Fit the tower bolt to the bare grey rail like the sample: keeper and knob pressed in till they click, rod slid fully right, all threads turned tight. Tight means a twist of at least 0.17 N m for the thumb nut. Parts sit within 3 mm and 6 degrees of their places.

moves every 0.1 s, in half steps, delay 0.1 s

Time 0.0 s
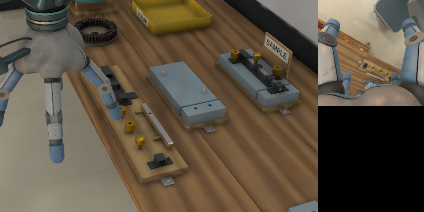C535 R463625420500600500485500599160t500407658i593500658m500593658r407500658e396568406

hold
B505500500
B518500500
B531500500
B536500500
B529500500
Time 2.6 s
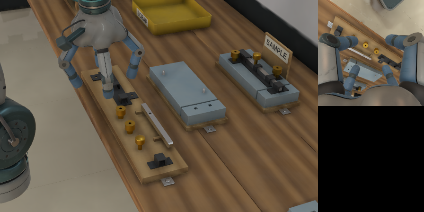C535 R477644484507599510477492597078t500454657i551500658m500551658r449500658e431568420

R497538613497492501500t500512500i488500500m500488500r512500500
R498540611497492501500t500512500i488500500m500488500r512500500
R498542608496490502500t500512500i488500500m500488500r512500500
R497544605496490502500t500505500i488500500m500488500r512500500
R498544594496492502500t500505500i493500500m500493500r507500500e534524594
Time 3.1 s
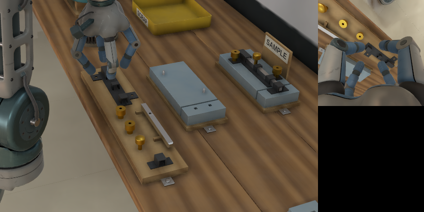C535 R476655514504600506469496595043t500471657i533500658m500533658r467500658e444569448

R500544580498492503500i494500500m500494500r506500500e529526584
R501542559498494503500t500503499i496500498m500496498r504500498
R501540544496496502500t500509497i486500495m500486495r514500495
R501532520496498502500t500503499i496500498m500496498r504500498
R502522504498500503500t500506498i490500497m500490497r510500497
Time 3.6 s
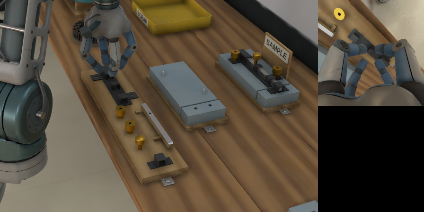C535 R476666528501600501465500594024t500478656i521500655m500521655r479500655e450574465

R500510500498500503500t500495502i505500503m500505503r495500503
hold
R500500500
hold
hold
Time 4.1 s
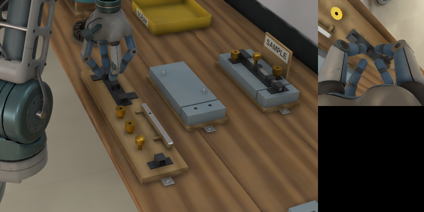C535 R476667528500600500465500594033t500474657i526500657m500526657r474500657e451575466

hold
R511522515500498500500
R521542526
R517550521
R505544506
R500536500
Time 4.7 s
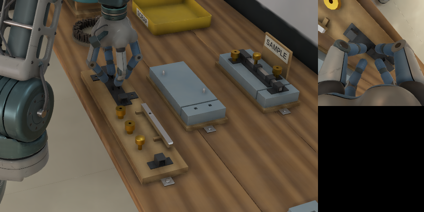C535 R479675532499600500464500593033t500474657i526500657m500526658r474500658e454579473

R500528500
hold
R499508497
hold
hold
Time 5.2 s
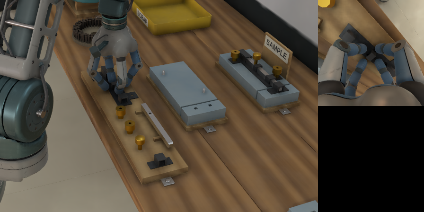C535 R479679532500600500464500593033t500474657i526500658m500526657r474500658e454579474

R501504498t500511500i488500500m500489500r512500500
R501500498
R500500500t500511500i489500500m500488500r512500500
Rt500508495i485500492m500486493r515500492
Rt500515489i472500481m500475483r527500481
R500500500t500519487i466500475m500471478r534500475
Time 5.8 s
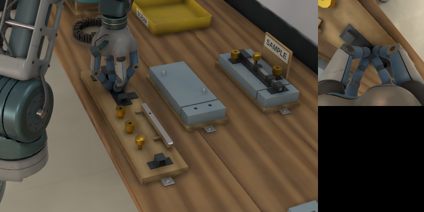C535 R479679532500600500464500593008t500486655i518500658m500513656r483500658e454579474

Rt500519488i464500473m500471478r536500473
R500494500t500519488i462500471m500470477r538500471
R500482500
R503466499i461500470
R511448498r538500470
R528434498
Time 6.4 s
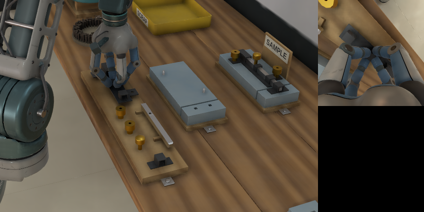C535 R479675532500600500464500593007t500486655i518500658m500513655r483500657e454578472

R566436497500498500500
R601448495
R619468493t500520487i462500471m500469475r537500472
R621484494
R613498496
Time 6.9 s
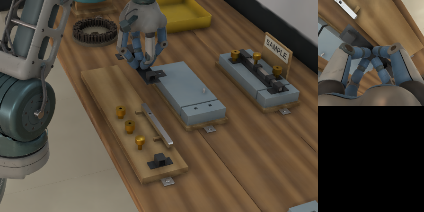C535 R502661530499600500463500593007t500486655i518500658m500513655r483500657e463581474

R598510495501498498500
R573522497
R548530497
R522530500
R506522499
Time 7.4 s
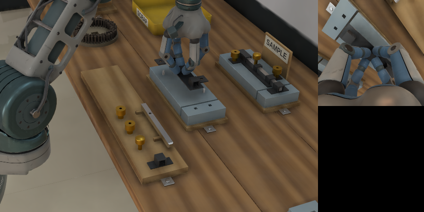C535 R522666529499600500462500593007t500486655i518500658m500513655r483500657e473588479

R500510500
R500502500
hold
hold
hold
R500504500502500501500
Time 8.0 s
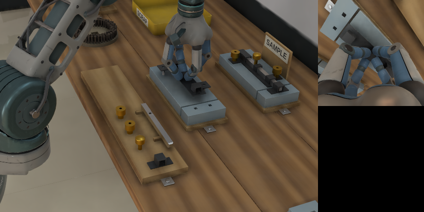C535 R523669529500600500462500593007t500486655i518500658m500513655r483500657e473589479

R502508501
R503510499501500503500
R500508500
R500510500e505510496
R500510500
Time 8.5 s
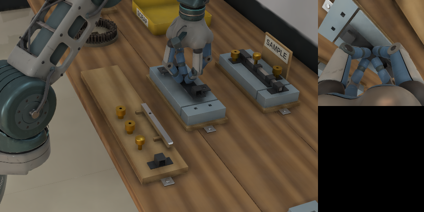C535 R523671529499600500462499592007t500486655i518500658m500513655r483500657e475590479

R500510500
R497510501
R498508499
hold
hold
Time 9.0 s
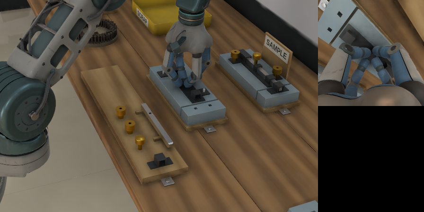C535 R523674529499600501462499593007t500486655i518500658m500513655r483500657e475591479

R500502500t500517489i466500476m500473480r533500477
Rt500507496i485500492m500488493r515500492
Rt500499500i501500500m500501500r499500500
Rt500497500i503500500m500503500r497500500
Rt500496500i505500500m500504500r495500500
hold
Rt500499500
Rm500502500
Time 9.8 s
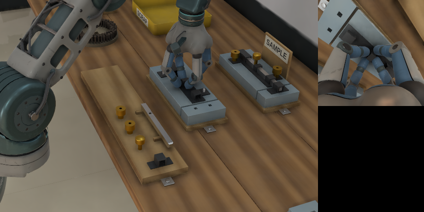C535 R523674529499600501462499593016t500482655i522500658m500517655r479500657e475591479

hold
R500498500
R500496500
R500486500t500499501i501500500m500502501r499500500
R499474497t500497502m500503501
R493462478500490500500t500496502m500504502
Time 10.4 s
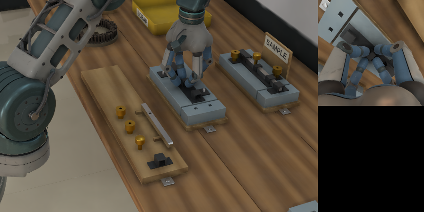C535 R523671529499600501462499593019t500481656i523500658m500519656r477500657e475590478

R486456454500478500500t500496501m500504501
R476462422501464498500t500497501m500503501
R469472398500452500500
R466482384500446500500
R466490381500446500500
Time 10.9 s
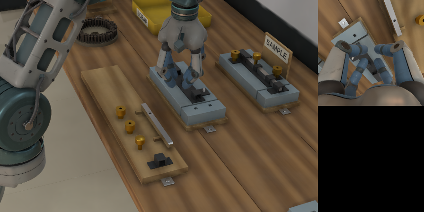C535 R516663508500600501432499574027t500477657i524500658m500523657r477500657e466580459

R466498391498448499500
R470502403497454501500
R475506420497462501500
R481510436499470502500
R487514462500482500500
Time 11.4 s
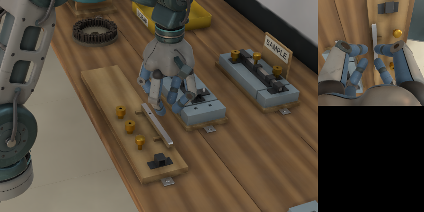C535 R509664484500600500409500542027t500477657i524500658m500523657r477500657e456574441

R496518485
R499512497499498502500
hold
R500500500500500500500
R500500500
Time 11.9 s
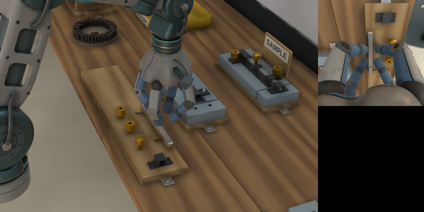C535 R508666482500600500408500539027t500477657i524500658m500523657r477500657e456574440

R500502500
R501518498
R502538501
R502548501
R502546501
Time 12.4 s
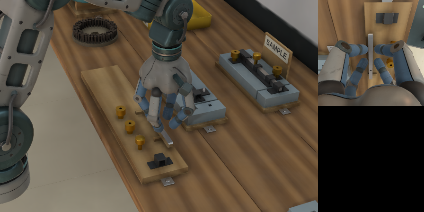C535 R508673482500600500408500539027t500477657i524500658m500523657r477500657e458575442

R500536500
R500524500
R500512500
hold
hold
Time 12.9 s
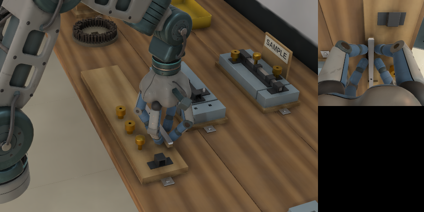C535 R508679482500600500408500539027t500477657i524500658m500523657r477500657e460576444

Rt500503500i496500500m500497500r504500500
Rt500505500i494500500m500496500r505500500
Rm500496500r505500500
Ri497500500m500495500r502500500
Rt500507496i487500493m500488494r512500494
Rt500517490i473500483m500474484r527500483
Rt500525484i463500473m500464474r537500473
R500500500i464500474r537500474
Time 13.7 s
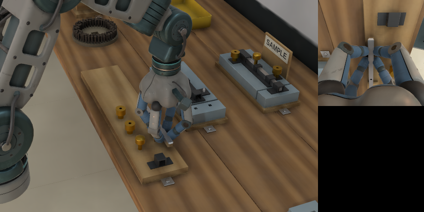C535 R508679482500600500408500539016t500483656i517500656m500517656r483500656e460576443

Rm500466475r536500474
R500498500
R500496500
R500488500
R500476500
R506456499
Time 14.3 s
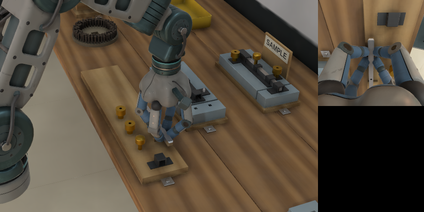C535 R508677482500600500408500539015t500483656i517500656m500517656r483500656e459576443

R514440500
R543438501
R577448502
R600470504
R607490504e572542530
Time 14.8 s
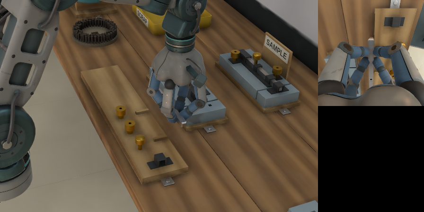C535 R520663482500600500408500539015t500483656i517500656m500517656r483500656e465577445

R598510502e571548527
R585524501
R558536501
R532544503
R513536502
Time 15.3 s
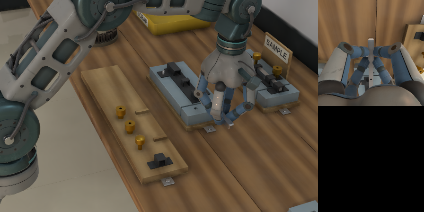C535 R541669482499600500408499539015t500483656i517500656m500517656r483500656e480588451

R503524499
R498514499
R498504499
hold
Rm500465474
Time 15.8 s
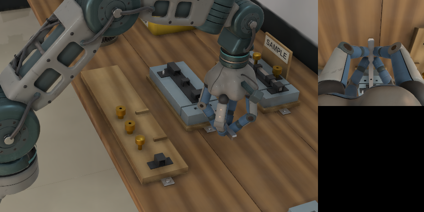C535 R542674482500600500408500539015t500483656i517500656m500517656r483500656e480589451

hold
R501502503502500501500
R499506504503500502500
R498504506503500502500
R497500508
R495498511502500501500
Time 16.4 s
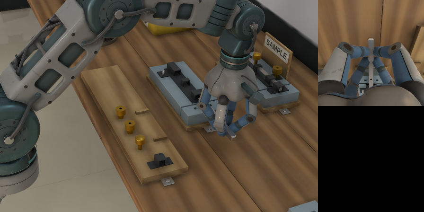C535 R542675484499600502408498539015t500483656i517500656m500517656r483500656e481590451

R495500511
R495500511
R495498511
hold
hold
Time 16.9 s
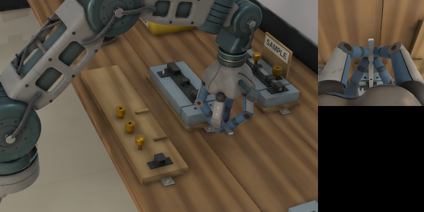C535 R541675486499600502408498539015t500483656i517500656m500517656r483500656e481589452

hold
R493500517
R486500534
R480498547
R479498548
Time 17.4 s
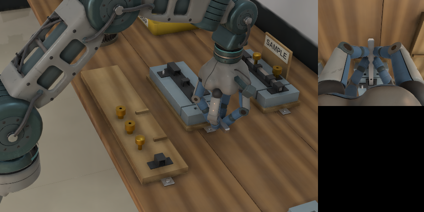C535 R538675492499600502408498539015t500483656i517500656m500517656r483500656e480589455

R479498548
R481498545
R483498539
R486500531t500522487
R489500526
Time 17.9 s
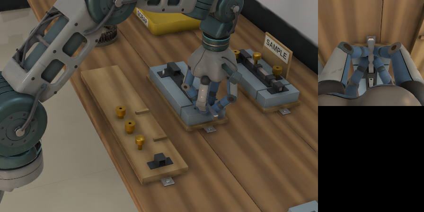C535 R534675504499600502408498539015t500483656i517500656m500517656r483500656e478589462

R491498523
R495500514
hold
R500500500
hold
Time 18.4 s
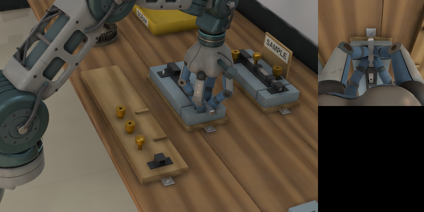C535 R533675507499600502408498539017t500482656i518500656m500518656r482500657e478590464

Rt500517491i472500483m499472482r528500482
Rt500506497i490500495m500490495r510500495
Rt500499500i501500500m500501500r499500500
Rt500497500i503500500m500503500r497500500
Rt500497500i503500500m500503500r497500500
hold
Ri502500500m500502500r498500500
Ri502500500
R500500500
R503496492t500499499m500502500r499500500
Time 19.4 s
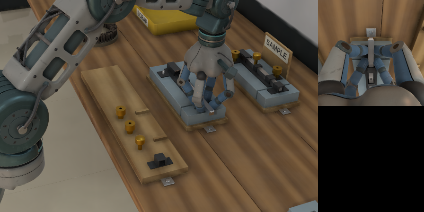C535 R533675507499600502408498539023t500479656i521500656m500521656r479500656e478589464

R508492479498500499500i501500500
R516492460
R521494449498500499500i499500500m500499500
R523500446498500499500t500501501i499500500m500499500
R520504450498500499500t500497502i500500501m500500501
